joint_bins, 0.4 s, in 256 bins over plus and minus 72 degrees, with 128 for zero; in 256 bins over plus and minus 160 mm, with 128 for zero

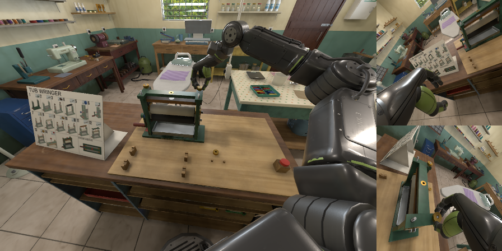R joints 118 54 -100 82 105 -68 -1, 565 -290 281, 0 0 -100, 88 48 0, 17, tips 13 32 123, 24 66 125, 6 63 124, -10 40 62, -21 39 56. L joints 132 82 -85 119 103 -94 26, 352 330 340, 0 0 -100, -97 26 0, 40, tips 14 -20 124, 24 -74 126, 7 -75 125, -10 -40 66, -22 -40 59. Torso joints 431. Base. Head -23 42. Camera 100 -33 527, 68 -29 -67, -39 -92 0

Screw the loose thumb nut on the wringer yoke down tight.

140 117 112 142 91 110 227 7 128 123 131 128 130 129 128 130 129 128 128 126 128 128 126 128 128 128 128 128 128 128 106 128 128 128 128 128 128 128 128 128 128 128 128 128 128 128 129 128 128 128 128 128
